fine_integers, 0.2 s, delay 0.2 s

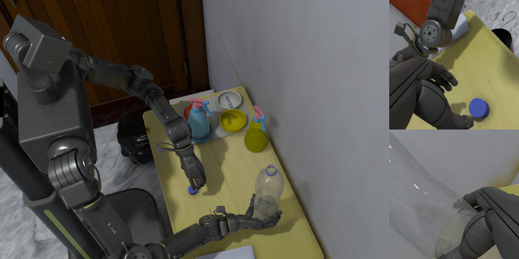R 601 -306 804, 84 54 1, 54 -84 0, 81, tips 14 -15 100, 18 86 105, 3 82 105, -11 82 102, -23 84 88. L 387 -128 783, 0 0 -100, -18 98 0, 49, tips 13 -8 104, 17 -71 105, 3 -70 105, -11 -72 102, -23 -73 92. Base. Camera 316 -849 2083, 9 58 -81, 96 -26 -8
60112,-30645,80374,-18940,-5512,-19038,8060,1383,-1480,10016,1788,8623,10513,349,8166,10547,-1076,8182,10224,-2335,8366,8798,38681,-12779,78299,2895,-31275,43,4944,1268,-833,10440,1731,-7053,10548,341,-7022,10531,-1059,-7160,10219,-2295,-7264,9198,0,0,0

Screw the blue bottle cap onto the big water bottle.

60175,-30662,80344,-18944,-5511,-19032,6428,1273,95,10373,1749,7303,10776,350,7183,10462,-1067,7507,10264,-2333,8365,8858,38667,-12893,76800,2757,-31279,22,4952,1288,-833,10386,1727,-7077,10548,342,-7037,10534,-1062,-7141,10218,-2304,-7267,9197,3,1,2
